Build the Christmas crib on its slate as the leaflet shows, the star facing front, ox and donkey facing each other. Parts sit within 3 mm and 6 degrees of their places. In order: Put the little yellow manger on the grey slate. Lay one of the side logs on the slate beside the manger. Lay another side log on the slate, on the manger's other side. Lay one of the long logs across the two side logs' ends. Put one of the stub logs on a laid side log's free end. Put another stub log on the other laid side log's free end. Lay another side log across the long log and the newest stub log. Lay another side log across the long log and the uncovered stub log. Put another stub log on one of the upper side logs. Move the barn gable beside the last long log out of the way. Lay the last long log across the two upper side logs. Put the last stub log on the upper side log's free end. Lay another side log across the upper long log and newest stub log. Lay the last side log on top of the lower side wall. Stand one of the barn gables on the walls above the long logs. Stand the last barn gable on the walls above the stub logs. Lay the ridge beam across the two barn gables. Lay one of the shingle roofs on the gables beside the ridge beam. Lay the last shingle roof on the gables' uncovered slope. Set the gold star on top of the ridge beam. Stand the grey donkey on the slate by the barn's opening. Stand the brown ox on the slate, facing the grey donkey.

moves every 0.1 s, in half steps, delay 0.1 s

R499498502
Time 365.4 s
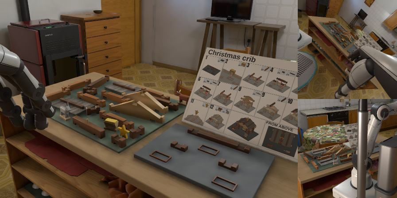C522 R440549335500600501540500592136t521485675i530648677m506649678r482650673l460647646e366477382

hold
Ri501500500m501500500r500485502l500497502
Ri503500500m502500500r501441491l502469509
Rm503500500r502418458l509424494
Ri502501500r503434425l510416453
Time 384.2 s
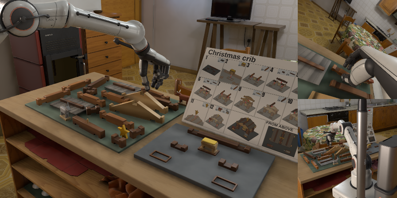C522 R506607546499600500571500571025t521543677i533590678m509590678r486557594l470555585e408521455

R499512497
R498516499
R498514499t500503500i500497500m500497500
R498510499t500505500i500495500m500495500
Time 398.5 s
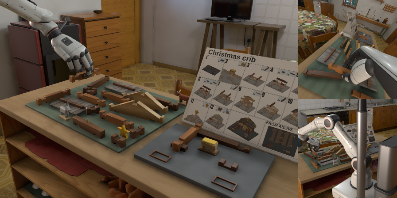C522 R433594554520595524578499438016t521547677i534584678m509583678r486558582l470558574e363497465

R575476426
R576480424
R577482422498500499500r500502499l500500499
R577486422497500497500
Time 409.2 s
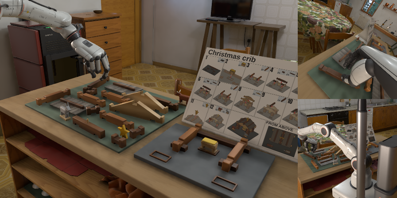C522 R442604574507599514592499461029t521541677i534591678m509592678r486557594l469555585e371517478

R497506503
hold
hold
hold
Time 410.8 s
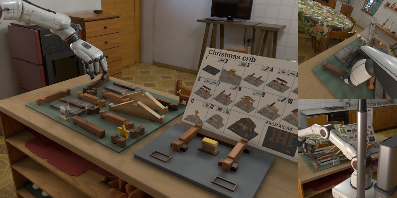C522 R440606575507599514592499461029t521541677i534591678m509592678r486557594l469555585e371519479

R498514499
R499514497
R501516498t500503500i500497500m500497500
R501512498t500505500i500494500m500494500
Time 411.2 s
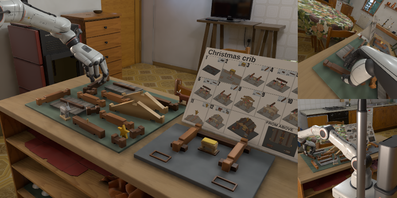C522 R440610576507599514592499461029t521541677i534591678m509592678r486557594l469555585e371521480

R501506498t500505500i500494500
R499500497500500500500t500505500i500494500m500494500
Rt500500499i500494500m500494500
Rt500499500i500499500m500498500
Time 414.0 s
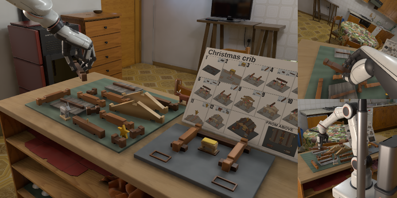C522 R429582534493599514592500540016t521547677i534584678m509585678r486561579l469560572e359475426

R499498497
hold
hold
B500495498
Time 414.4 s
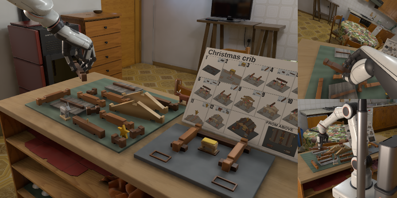C522 R429582534493599514592501540016t521547677i534584678m509585678r486561579l469560572e359475426

B500486495
B501476491
B501466487
B500457483
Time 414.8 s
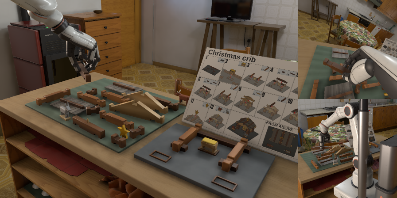C522 R436582531493599514592501538016t521547677i534584678m509585678r486561579l469560572e364475424

B500450481
B501444478
B501439476
B500434474
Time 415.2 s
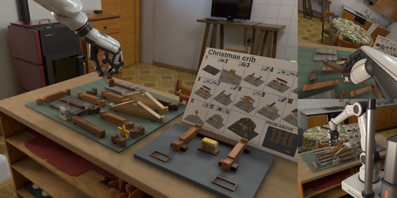C522 R463582517494599514594501533016t521547677i534584678m509585678r486561579l469560572e385475414

B500431474
B500432474
B500432473
B500434474
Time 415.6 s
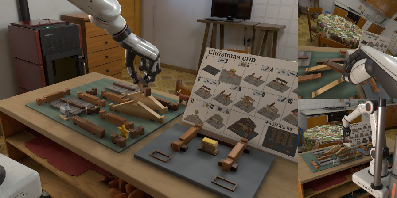C522 R500582495495599515597501525016t521547677i534584678m509585678r486561579l469560572e414475399

B501438476
B501444478
B500450480
B500458484
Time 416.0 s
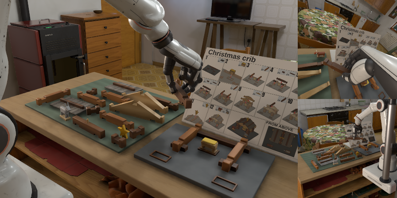C522 R532582472496599515598501518016t521547677i534584678m509585678r486561579l469560572e439475382

B500467487
B501476490
B501486494
hold
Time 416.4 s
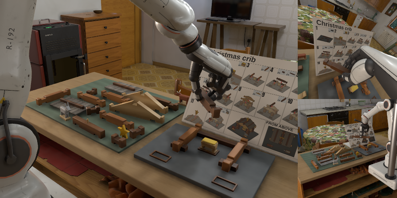C522 R549582458496599516599502514016t521547677i534584678m509585678r486561579l469560572e452475372

hold
hold
hold
hold
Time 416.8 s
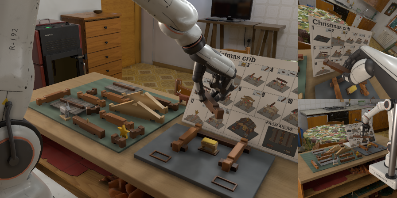C522 R550582457496599516599501514016t521547677i534584678m509585678r486561579l469560572e453475372

R502490494500492500500
R507486490500482500500
R509490484500474500500
R512500481500468500500
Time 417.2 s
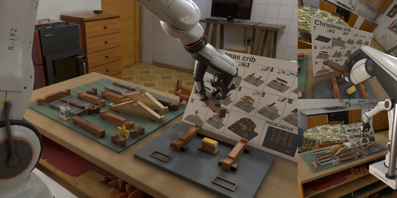C522 R551581456496599515598501520016t521547677i534584678m509585678r486561579l469560572e453475371

R512506481502468501500
R512508481502470501500
R512512481500470500500
R512516481500468500500
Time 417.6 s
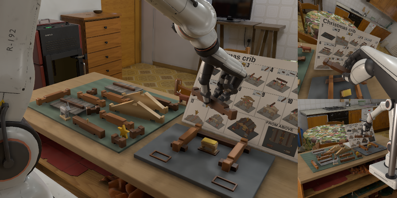C522 R553582453492599513590502543016t521547677i534584678m509585678r486561579l469560572e456475369

R512520483502468501500
R514524482502468501500
R514532482502466501500
R512540481502466501500
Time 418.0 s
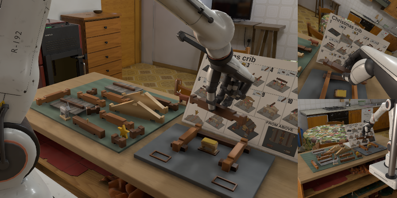C522 R556587449489599510578502563016t521547677i534584678m509585678r486561579l469560572e461477370

R511548485502470501500
R509556489502476501500
R504550491502486501500
R500532496
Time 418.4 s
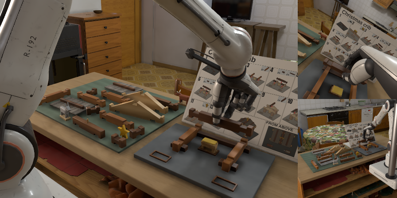C522 R558597446486599508561502579016t521547677i534584678m509585678r486561579l469560572e471481372

R499512497
R499502497
R499498497500500500500
R498498499
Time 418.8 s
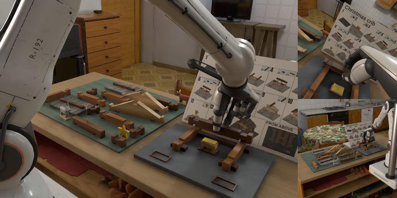C522 R558602446485599508560502580016t521547677i534584678m509585678r486561579l469560572e474483373

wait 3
R498498499
Rt500509497
hold
hold
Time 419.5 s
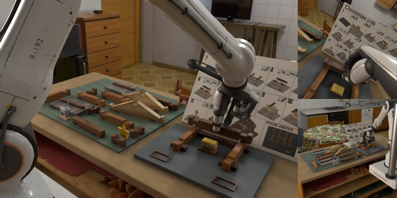C522 R558602446485599508559502580016t521547676i534584678m509585678r486561579l469560572e474483373

hold
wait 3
R497496501501502498500
R498496504501506498500
R497502503
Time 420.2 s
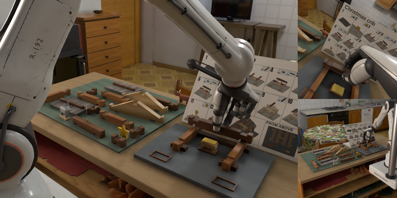C522 R558602446486599509560502580016t521547676i534584678m509584678r486561579l469560572e474483373

R498510499
R498514499
R498514499
R498512499
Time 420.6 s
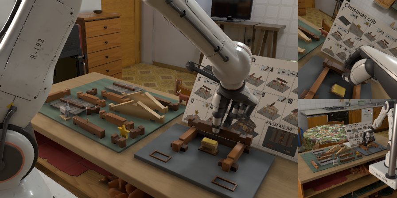C522 R558604447486599509562502579016t521547676i534584678m509584678r486561579l469560572e474483373

R498512499t501507498i499496499m500496498
R498508499t500502500i500499500m500499500
R498504499t500499500i500501500m500501500
Rt500499500i500502500m500502500
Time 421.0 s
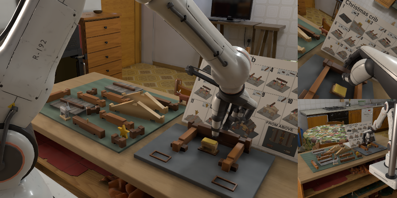C522 R558607447486599509561502579017t521546677i534584678m509585678r486561579l469560572e475484374

Rt500499500i500502500m500502500
Rt500498500i500503500m500503500
Rt500495500i500507500m500506500r500499502l500499502
Rt501494500i500507500m500507500
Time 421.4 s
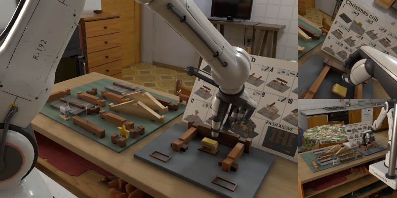C522 R558607447486599509562502579023t520544677i534587678m509588678r486561579l469560572e475484374

Rt501497500r500497508l501497507
Rm500502500r500498506l501498504
R499496497r500496506l501498507
R499484497r500498505l501499506
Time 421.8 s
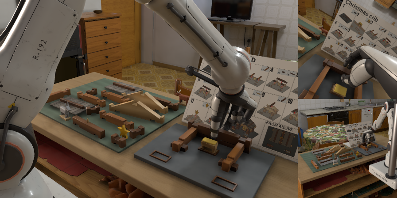C522 R558607447486599509561502579033t521540677i534593678m509594678r486558587l469557578e475484374

R498470499t500497500i500502500m500502500l501499505
R493458501t500492500i500508500m500508500r500500503
R482456507500502500500t500487500i500513500m500513500r500501502l500500501
R452458521499508497500t500489500i500511500r500501502
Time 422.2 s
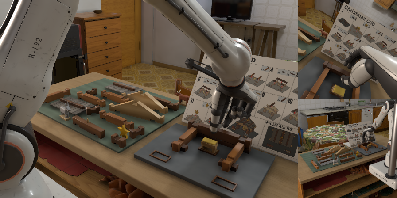C522 R557601447486599509562501579044t521534677i534599678m509600678r486556592l470555584e473482373

R424466535497512497500
R406474542497512497500
R405484544497512497500
R415490540498512499500
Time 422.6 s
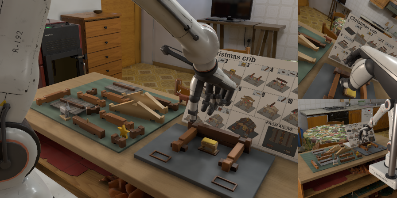C522 R542594455490599509568501573061t521526677i534607678m509607678r486557593l470555584e460477371

R424492535498510499500
R432494532498510499500
R435494529498510499500
R437496530498508499500
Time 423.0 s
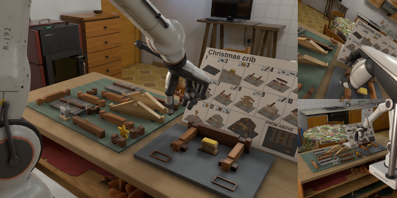C522 R526593463492599508574500567061t521525677i534607678m509607678r486557593l470555584e450474369

R435498529497508501500
R435498529499510502500
R433500530498510499500
R427502534498510499500
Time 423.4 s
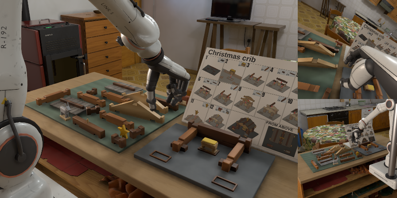C522 R512593469494600507579501561061t521525677i534607678m509607678r486557593l470555584e445473368

R418502539498512499500
R408502541498512499500
R402504545496514498500
R402508545496514498500
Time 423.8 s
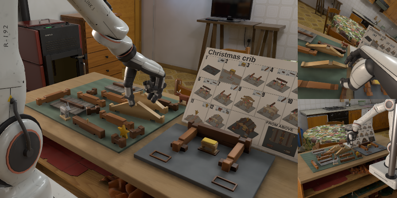C522 R494593478496600505584500554061t521525677i534607678m509607678r486557593l470555584e442473370

R405510544496512498500
R405512544497512501500
R405514544497514501500
R408518543496514500500
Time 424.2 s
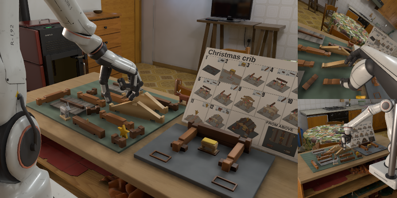C522 R474595488499600503590499544061t521525677i534607678m509607678r486557593l470555584e439475378

R406522542496512500500
R413526541497512501500
R424530535497510501500
R446532525497506501500
